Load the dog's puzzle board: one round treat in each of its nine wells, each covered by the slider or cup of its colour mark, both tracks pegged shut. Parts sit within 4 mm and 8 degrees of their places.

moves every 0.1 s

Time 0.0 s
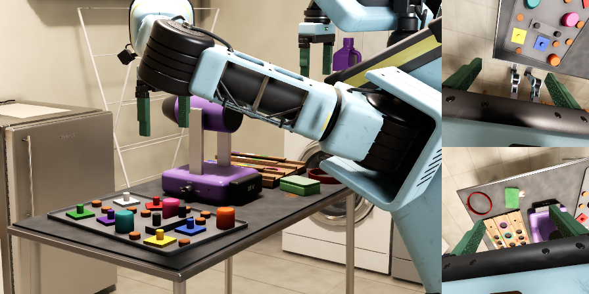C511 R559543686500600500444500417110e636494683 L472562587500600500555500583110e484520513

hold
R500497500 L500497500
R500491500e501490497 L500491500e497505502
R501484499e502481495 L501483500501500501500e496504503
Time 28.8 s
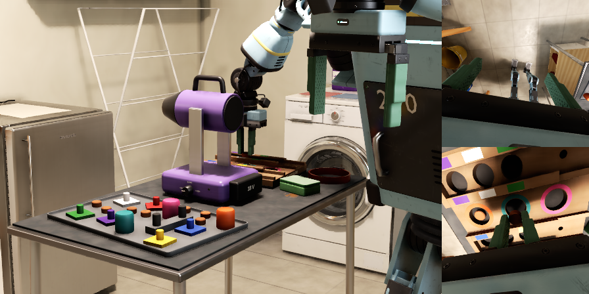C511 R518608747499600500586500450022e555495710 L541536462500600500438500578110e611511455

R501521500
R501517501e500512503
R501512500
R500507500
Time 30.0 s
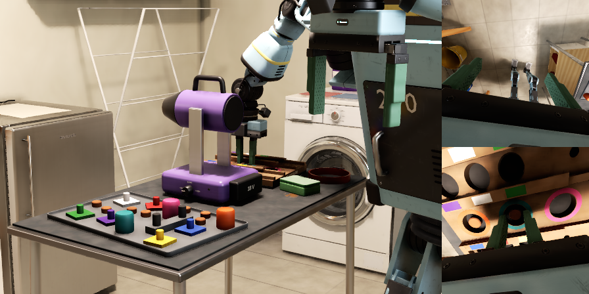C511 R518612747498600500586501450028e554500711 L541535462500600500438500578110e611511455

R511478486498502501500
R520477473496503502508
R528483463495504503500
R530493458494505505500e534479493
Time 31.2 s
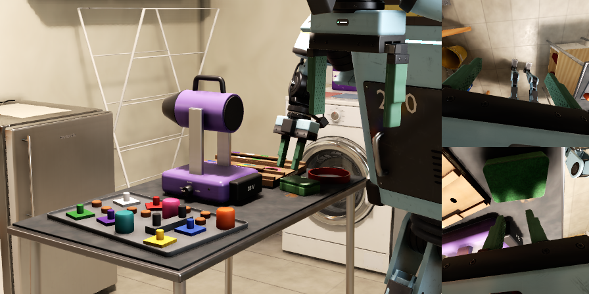C511 R543605692476594477571501429036e577479703 L541536462500600500438500578110e611511455

R493502447491507500500
R486503447490507497500
R479504449490506496500
R474505452491505495500
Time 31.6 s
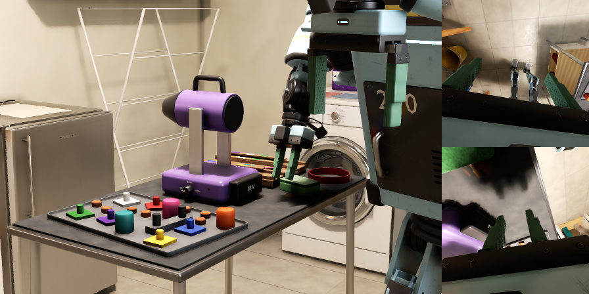C511 R536606670477591466563488423036e570483706 L541535462500600500438500578110e611511455

R469505456493505494500
R466504458494505493500
R466502461496505493500
R465500462498506492500
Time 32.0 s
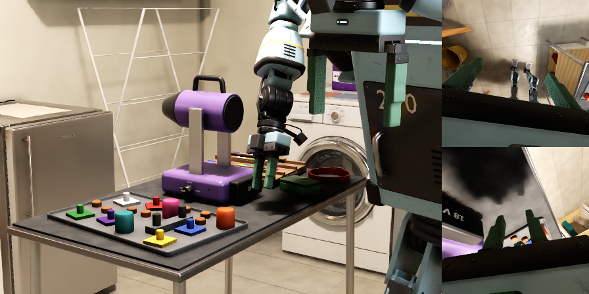C511 R522607651484591461555475420036e546488706 L541535462500600500438500578110e611511455

R467498467502506493500e447503483
R470496472505506494500e459501483
R471494476506507494500e469501485
R471493478509507495500e474506487
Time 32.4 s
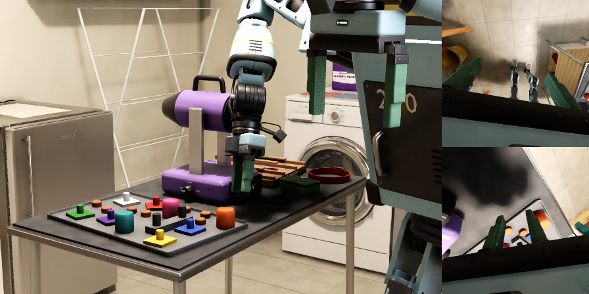C511 R509606639490595470544477413036e527489698 L541536462500600500438500578110e611511455

R469492478513508496500
R469493480515508496500
R469494481515507496500
R468499480514507495500
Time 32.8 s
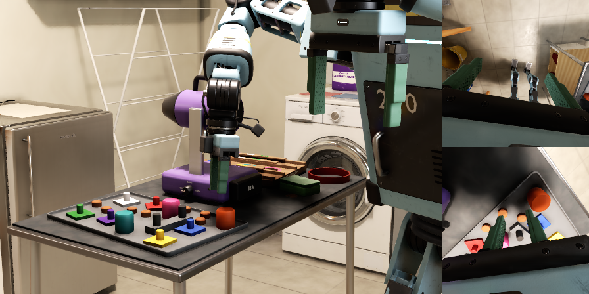C511 R496603630495600492534495406036e517500695 L541535462500600500438500578110e611511455

R470505480511507495500
R479511484506506496500
R488512490502504498500
R495508495
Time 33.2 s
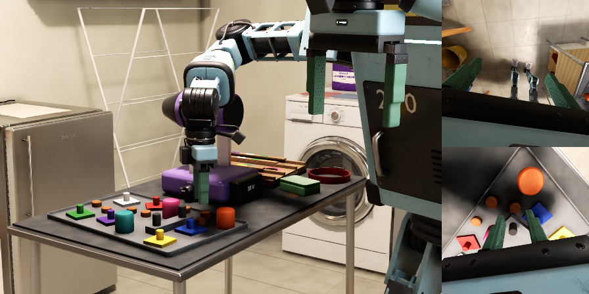C511 R489607624500600500526500403036e511523692 L541536462500600500438500578110e611511455

hold
hold
R500499501
R501492502
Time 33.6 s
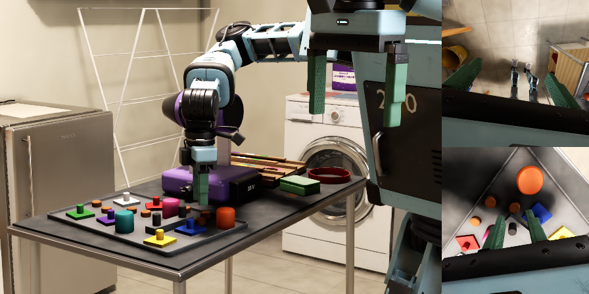C511 R489607624500600500526500403036e511524692 L541536462500600500438500578110e611511455

R502485503
R502483503
R502485502
R501491501
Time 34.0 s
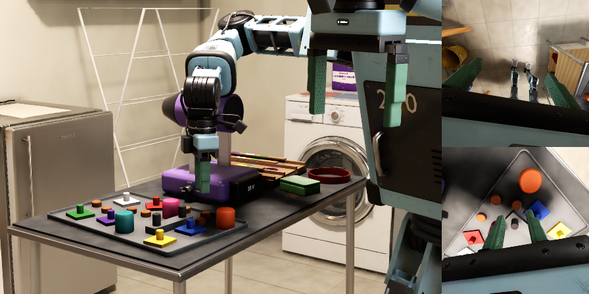C511 R489600625499600500526500403036e511517693 L541535462500600500438500578110e611511455

hold
hold
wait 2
R500500501e498493499
Re497489497
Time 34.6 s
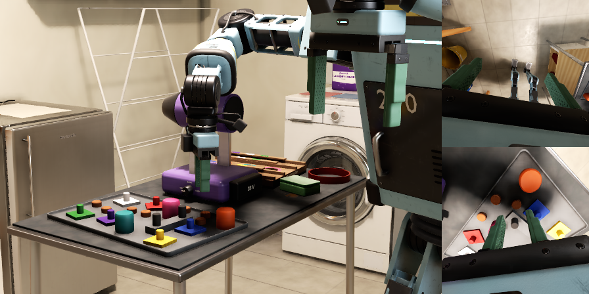C511 R489600625499600500526500403036e511516693 L541535462500600500438500578110e611511455

Re496488497
Re496485496
R500499501e495482493
Re493480489
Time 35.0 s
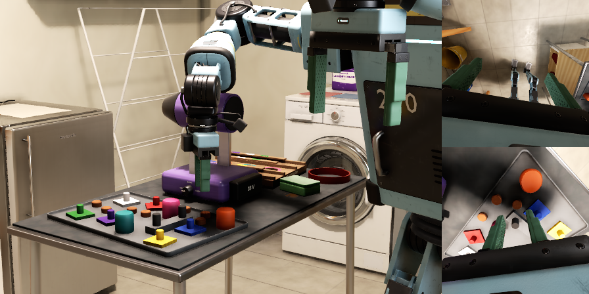C511 R490600626500600500526500404036e510510691 L541536462500600500438500578110e611511455

Re492473486
R500500500e491471482
Re491469480
Re491469477
